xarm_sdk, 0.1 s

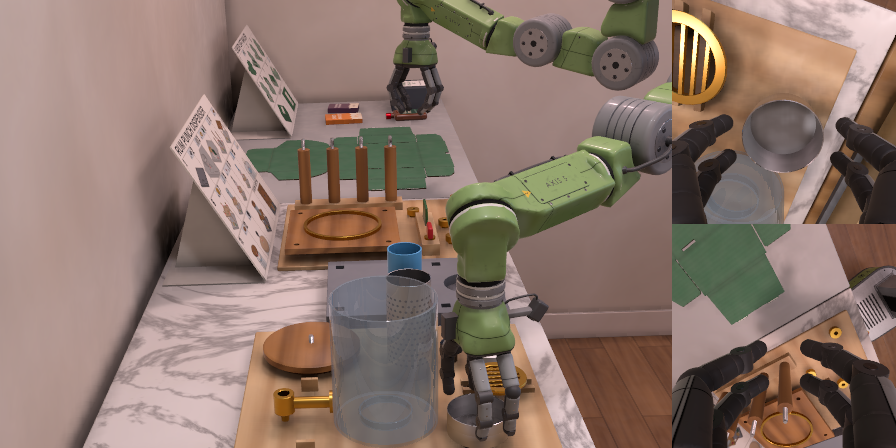R 420 -516 207, 5 6 -100, -77 63 0, 30, tips 18 -23 147, 18 23 146, -18 23 146, -18 -23 146. L 584 467 53, 0 0 -100, -9 100 0, 94, tips 18 55 146, 18 -55 147, -18 -55 147, -18 55 147. Base. Camera 914 1474 697, -14 -93 -35, -99 17 -4
right.set_servo_cartesian([419.5, -515.7, 207.3, 179.8, 4.3, -129.4])
right.set_gripper_position(201)
right.move_thumb(18.4, -22.8, 146.7)
right.move_index(18.4, 23.0, 146.4)
right.move_middle(-18.4, 23.0, 146.4)
right.move_ring(-18.4, -23.0, 146.4)
left.set_servo_cartesian([584.1, 467.0, 52.6, -179.7, 0.2, -174.9])
left.set_gripper_position(634)
left.move_thumb(18.4, 55.1, 146.5)
left.move_index(18.4, -54.9, 146.6)
left.move_middle(-18.4, -54.9, 146.6)
left.move_ring(-18.4, 54.9, 146.6)
base.move(0.0, 0.0, 0.0)

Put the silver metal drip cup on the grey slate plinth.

right.set_servo_cartesian([419.4, -515.7, 207.2, 179.8, 4.3, -129.4])
right.set_gripper_position(206)
right.move_thumb(18.4, -23.4, 146.7)
right.move_index(18.4, 23.4, 147.1)
right.move_middle(-18.4, 23.4, 147.1)
right.move_ring(-18.4, -23.4, 147.1)
left.set_servo_cartesian([584.4, 466.9, 44.6, -179.8, 0.4, -174.8])
left.move_thumb(18.4, 55.3, 146.1)
left.move_index(18.4, -55.7, 146.9)
left.move_middle(-18.4, -55.7, 146.9)
left.move_ring(-18.4, 54.8, 147.1)
base.move(0.1, 0.0, 0.0)
